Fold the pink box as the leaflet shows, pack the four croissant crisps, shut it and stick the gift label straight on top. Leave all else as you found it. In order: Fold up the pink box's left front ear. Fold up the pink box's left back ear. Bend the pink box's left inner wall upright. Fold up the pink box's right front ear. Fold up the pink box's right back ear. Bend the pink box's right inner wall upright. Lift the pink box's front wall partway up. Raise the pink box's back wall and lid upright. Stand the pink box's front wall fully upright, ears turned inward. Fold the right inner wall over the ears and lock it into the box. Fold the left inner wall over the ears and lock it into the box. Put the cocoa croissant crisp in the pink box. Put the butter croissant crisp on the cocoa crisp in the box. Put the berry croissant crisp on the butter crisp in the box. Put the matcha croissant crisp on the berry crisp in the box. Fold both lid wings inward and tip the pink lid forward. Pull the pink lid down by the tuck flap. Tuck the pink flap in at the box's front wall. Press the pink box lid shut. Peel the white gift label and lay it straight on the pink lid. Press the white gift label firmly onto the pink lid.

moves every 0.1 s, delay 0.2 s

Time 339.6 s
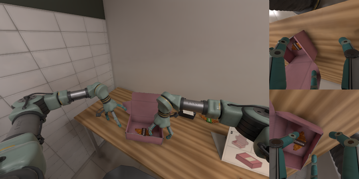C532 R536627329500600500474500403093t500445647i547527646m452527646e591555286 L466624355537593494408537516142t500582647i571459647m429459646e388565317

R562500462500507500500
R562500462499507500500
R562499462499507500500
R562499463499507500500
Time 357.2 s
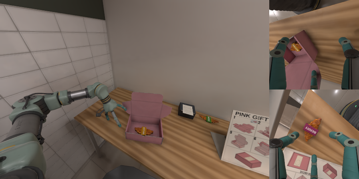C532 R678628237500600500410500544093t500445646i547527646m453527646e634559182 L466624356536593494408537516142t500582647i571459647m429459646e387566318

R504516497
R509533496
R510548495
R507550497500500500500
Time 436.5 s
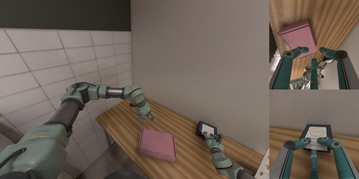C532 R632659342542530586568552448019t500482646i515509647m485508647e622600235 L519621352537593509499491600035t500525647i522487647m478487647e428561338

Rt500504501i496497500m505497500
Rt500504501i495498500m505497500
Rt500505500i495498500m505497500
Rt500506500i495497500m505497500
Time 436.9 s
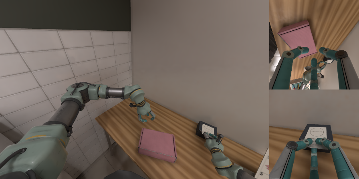C532 R632659342542530586568552448009t500487646i511506647m491506647e622600235 L519621352537593509499491600035t500525647i522487647m478487647e428561338

Rt500501499i494497499m502499499
Rt500505497i493497496m508495495
Rt500509495i489495493m513492491
Rt500509495m514492491
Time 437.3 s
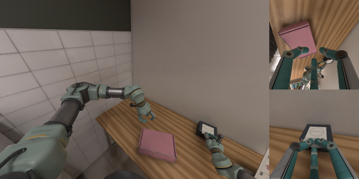C532 R632659342542530586568552448003t500490648i509504648m492505649e622600236 L519621352537593509499491600035t500525647i522487647m478487647e428561338

Ri489496494m514492491
Rt500508496i490497494
hold
hold
hold
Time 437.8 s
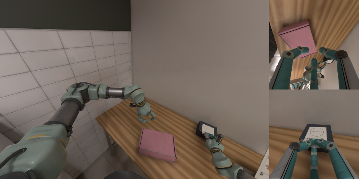C532 R632659342542530586568552448000t500492646i506503646m493504647e622600235 L519621352537593509499491600035t500525647i522487647m478487647e428561338

hold
R499499498
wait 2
R497496494i488497493m515490490 L499516499
R494493490t500507497i489498495m513491491 L498533500
R492490487t500508496i488497494m515490490 L498548499
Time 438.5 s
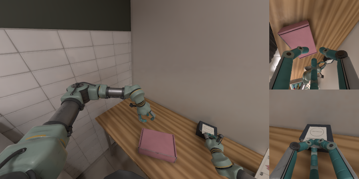C532 R632659342542530586568552448000t500492646i507503646m493504647e622600235 L519621352537593509499491600035t500525647i522487647m478487647e428561337

R491487488t500507497i489499495m513491491 L498548500500499500500
R492486491 L498535499
R493484491m514491491
R492474491 L499504499500500500500
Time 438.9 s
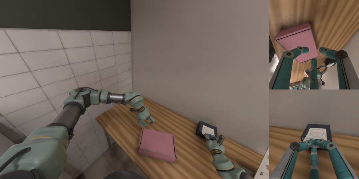C532 R631657339542530586568552448000t500492646i506503646m493504647e623599233 L519634352537593508499491600035t500525647i522487647m478487647e428569337

R493462489
R494451491
R492450494
R476462496499497500500
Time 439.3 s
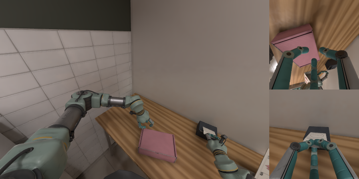C532 R628650336542530586568553448000t500492646i506503646m493504647e626596229 L519639352536593508498492600035t500525647i522487647m478487647e428572337

R455478497498494501500t499506497m514490490
R439490497498492501500
R432494497498492501500e491508519
R431495497498492501500
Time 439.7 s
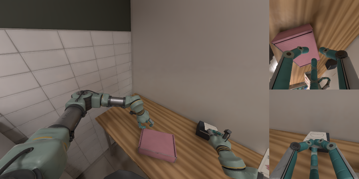C532 R622636335540531586569552450000t500492646i506503646m493504647e629590227 L519639352536593508498492600035t500525647i522487647m478487647e428572337

R432494496498492501500
R432494496498492501500i490500495m515489489
R432495496498492501500 L500499499
R432494496497492501500
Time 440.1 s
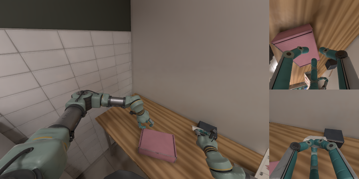C532 R599635334531534589573552455000t500492646i506503646m493504647e626593233 L519639352536593508498492600035t500525647i522487647m478487647e429572337

R432495497497492501500
R432494496498491501500
R432495496498491501500
R433494496498492501500
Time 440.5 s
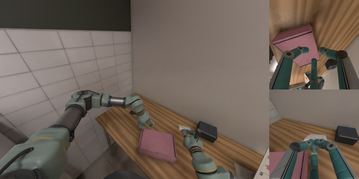C532 R576634333522537590576551460000t500492646i506503646m494504647e620599241 L519639352536593508498492600035t500525647i522487647m478487647e429572337

R433495496498492501500
R433495496498492502500
R436494497498492501500e463514530
R455495497498494501500e473508523
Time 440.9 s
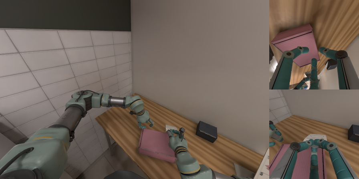C532 R556633332514539591579551466000t500492646i506503646m494504647e610607251 L519639352536593508498492600035t500525647i522487647m478487647e429572337

R476497498e486502514
hold
hold
hold
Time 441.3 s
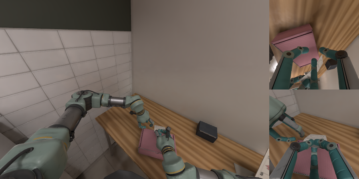C532 R537631332506542591581552471000t500492646i506503646m494504647e600611258 L519639352536593508498492600035t500525647i522487647m478487647e429572337

hold
hold
Rt499506497i490501496
R501499499
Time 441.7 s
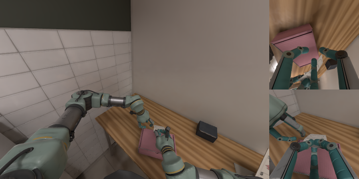C532 R536631332506542591581552471000t500492646i506503646m494504647e599610259 L519639352536593508498492600035t500525647i522487647m478487647e429572337

hold
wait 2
R499506495
R498513491
R497519488
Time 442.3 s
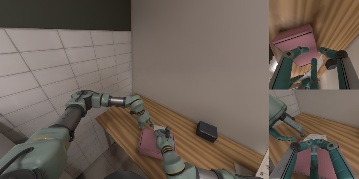C532 R536631332506542591581552471000t500492646i506503646m494504647e600610259 L519639352536593508498492600035t500525647i522487647m478487647e429572337

R497520487501500501500
R497520487501499501500
R497520487
R498516491
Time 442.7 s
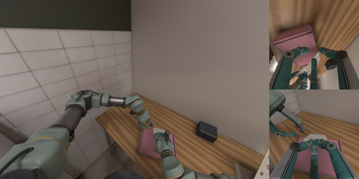C532 R536637329506541591580552471000t500492646i506503646m494504647e599613256 L519639352536593508498492600035t500525647i522487647m478487647e429572337

R499513495
R500509498
R500508499499500500500
R500507498496500501500
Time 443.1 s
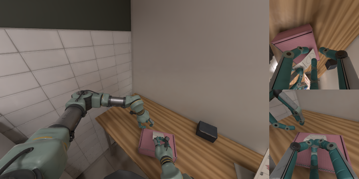C532 R535642326505541591580553472000t500492646i506503646m494504647e599616253 L519639352536593508498492600035t500525647i522487647m478487647e429572337

R500507496492500502500 L502499498
R499507496490500503500 L514505495
R499507495489500503500 L528511491
R499508497489500503500 L539516488
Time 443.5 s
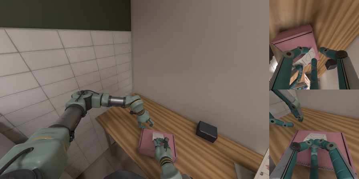C532 R535646326504544590580552470000t500492646i506503646m494504647e599616253 L519639352536593508498492600035t500525647i522487647m478487647e429572337

R500508497488500503500 L543517487
R500509498488500503500 L543517488
R500508498489500503500 L541517488500501500500
R499505498492500502500 L528515491
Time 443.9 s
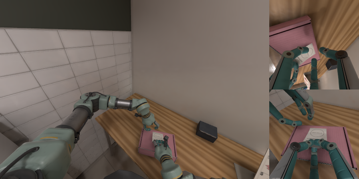C532 R534649325503554584578551464000t500492646i506503646m494504647e599615254 L528643350536593508498492600035t500525647i522487647m478487647e440576337

L515514494
L503514497
L500513499
L499513499
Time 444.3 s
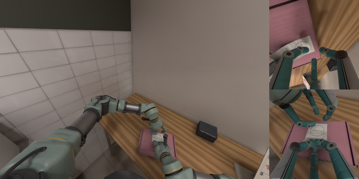C532 R534652324501564577577549458000t500492646i507503646m494504647e599613256 L540650346536593508499492600035t500525647i522487647m478487647e450580337

Rt499504498i493500497m512492492 L499512499
R500497499t500501499i498500499m504497498 L499508499
R500496499t500499500i501500500m499500500 Li501500500
R500496499t500498500i502501500m498501500 L500503499
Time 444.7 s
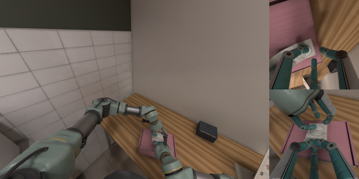C532 R534652324501564577577549458000t500492646i507503646m494504647e599613256 L541654346536593508499492600034t500525647i521487646m478487647e451583336

Rt500499500i500501500m500500499 Li504499502
R499497497t500499500i501501500m499500499
R499495494t500494500i505504500m494503499 Li506499503
R497494490t500489500i511507500m488507499 Li507499504
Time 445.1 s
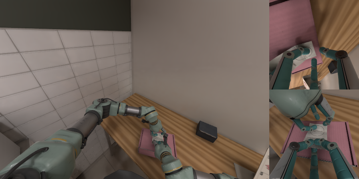C532 R534652325501564577577549458003t500490646i508504646m492505648e600613256 L541655347536593508499492600032t500525647i518488645m478487647e451584336

R497494486i509506500m488506498 Li508499504
R496494484m490504497 Li509499504
R498494483 Li510499504
R511492477 Li511499504
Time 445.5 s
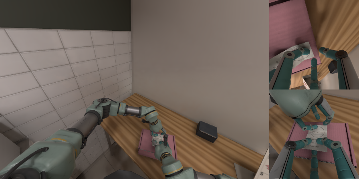C532 R534651323501564577577549458022t500481646i516509646m482511647e599613256 L541655346536593508499492600032t500525647i517487645m478487647e451584336

R525490473 Li512499504
R526492478m500499500
Rm502499501 Li513499504
Rm503498501 Li514499504
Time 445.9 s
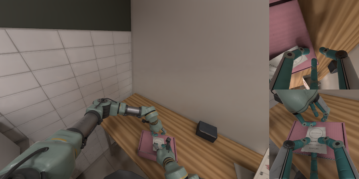C532 R536648316501564577577549458029t500479646i518510646m477513645e603614252 L541655346537593508499492600032t500525647i518487646m478487647e451584336

Rm504498501
Rm503498501 Li514498504
Rm503499501 Li515498504
hold
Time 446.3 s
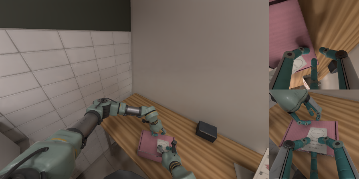C532 R540647313501564577577549458027t500479646i518510646m479511646e606612249 L541655347536593508499492600032t500525647i519488646m478487647e451584336

Rm502500500 Li516498504
Rm502500500 Li517498504
hold
Li517498504
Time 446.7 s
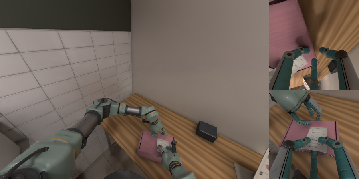C532 R540647313501564577577549458025t500479646i518510646m482510647e606612249 L541655347537593508499492600033t500525647i519488646m478487647e451584336

Li518498504
hold
Rm499500500 Li518498504
Li519498504
L496498500
Rm499500500 L494489500
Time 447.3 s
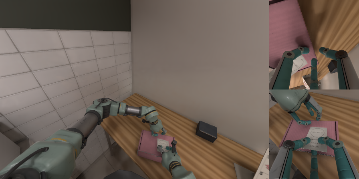C532 R540647313501564577577549458025t500479646i518510646m483510647e606612249 L541655347537593508499492600033t500525647i520488646m478487647e451584336

R498495499503500500500 L488482500
R498488498507500498500 L481479500e482485504
R498482496510500497500 L474479501i499499500e476484504
R499478496512500496500 L471480501i488501497
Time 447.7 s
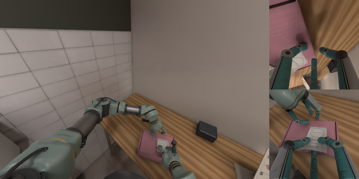C532 R540647313501564577577549458025t500479646i518510646m482510647e606612248 L540652346536593508499492600042t500525647i534487650m478487647e450582336

R496480499512500497500 L475484501500501500500i485501497
R492486507510500498500 L485490500500501500500
R489491514507500498500 Li494501499
R487494519505500498500
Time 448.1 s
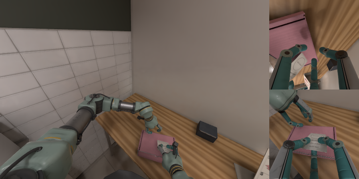C532 R540641313503554584578551465026t500479646i518510646m482510647e606614247 L531646347537593508499492600038t500525647i528487648m478487647e441577337

R487494520505500498500 L500499499
R486494519505500499500
R488495515504500499500
hold
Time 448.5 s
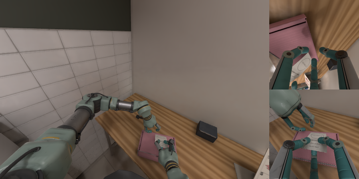C532 R536639317504548588579552468026t500479646i518510646m482510647e601616251 L530645347537593508500492600035t500525647i522487647m478487647e440576337

hold
hold
L500499499
hold
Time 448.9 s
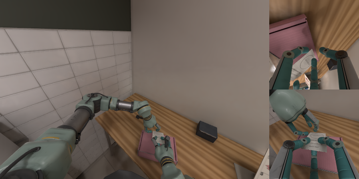C532 R533637322504545589580552470026t500479646i518510646m482510647e598616254 L530645347537593508500492600034t500525647i522487647m478487647e440576337

hold
hold
hold
R500498498
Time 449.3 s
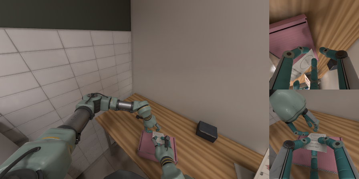C532 R533637322504545589580552470026t500479646i518510646m482510647e598616254 L530645347537593508500492600034t500525647i522487647m478487647e439576337

hold
hold
hold
R500504498 Lt500496500i495503500m504502500
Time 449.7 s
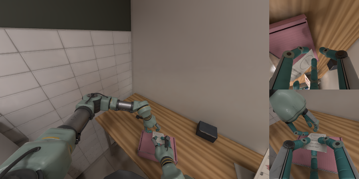C532 R533637322504545589580552470026t500479646i518510646m482510647e598616254 L530645347537593508500492600034t500525647i522487647m478487647e439576337

R500509497 Lt500495500m504503500
R500514495 Lt500495500i495503500m504503500
R500514495 Lt500495500i494503499m505503500
R500512496 Lt500495500i494503499m505502500
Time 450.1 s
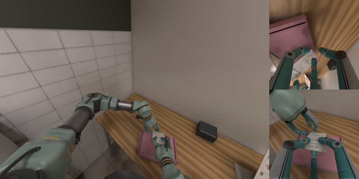C532 R533639322504545589580552470026t500479646i518510646m482510647e598616253 L530645347537593508500492600028t500522647i519489647m481489647e439576337

R500509498 Lt500495500i495503500m505502500
R500507499 L501500497496504500500t500495500i496502500m505503500
R500507499 L503501495492508500500t500495500i496502500m505503500
R500506498497500501500m500500499 L505502494489511500500t500495500i497502500m504503500
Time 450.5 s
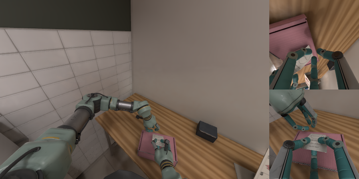C532 R533643321504545589580552470026t500479646i518510646m482510647e598617252 L530645347537593508500492600016t500516647i513492647m486491647e439576337

R500506498494500502500 L506502493488512500500t500492496i490506494m510506494
R500505498492500503500 L505502493488512500500t500498500i499501500m502501500
R499505498491500503500 L505503493488512499500
R499505498490500503500 L505503493488512499500
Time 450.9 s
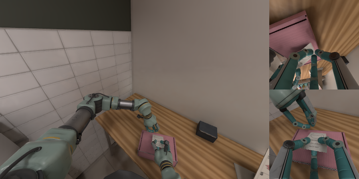C532 R533646321504547588580552469025t500479646i518510646m482510646e598618252 L531646345536593494510502599003t500510646i508495646m492495646e442577337

R499505498490500503500m499501501 L505503493488512499500
R500505499490500503500 L506504493489511500500
R500506499490500503500 L508507493491509500500
R500506500490500502500 L511511492
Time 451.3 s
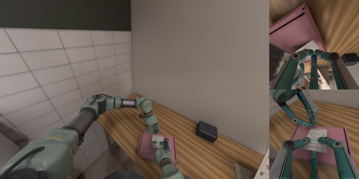C532 R533648320502555583578551464025t500479646i518510646m482510646e599616253 L533647343535591478522515596004t500510647i509495646m492495647e446579337

R500505499491500502500 L512513492
R499503499494500502500m501499500 L509510494
L504505496
hold
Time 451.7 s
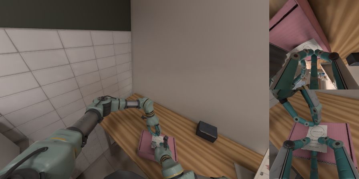C532 R533651320500566575576549457026t500479646i518510646m481511647e599614255 L536651340532588466531524592004t500510647i509495647m492495647e453582336

hold
hold
hold
L499504499
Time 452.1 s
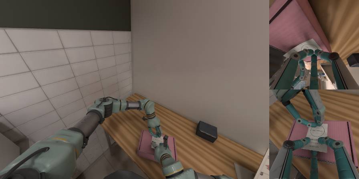C532 R533652320499568574576549456025t500479646i518510646m482511647e599614255 L537653340532588466531524592004t500510647i509495647m492495647e454583336

L499510498
L497514499
Rm499499500 L496512501
L496508502
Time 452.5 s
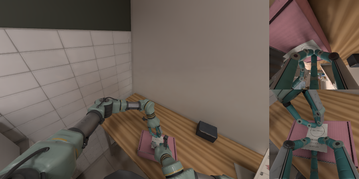C532 R533652320499568574576549456025t500479646i518510646m482511647e599614255 L537654340532588466531524592004t500510647i509495647m492495647e454583335

L497505500t500502501
L499499497t500504502
L500493493
L498492485t500505503i502502501
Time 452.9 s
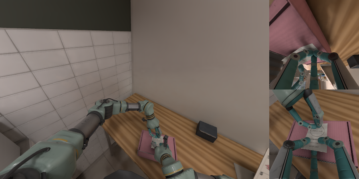C532 R533652321499567574576549456025t500479646i518510646m482510647e599614256 L537656341533588466532523592001t500507645i507494646m492495647e454585335

L496493478t500504502
L495498479t500501500
L495502485t500499499i499500500
L497505494t500498499
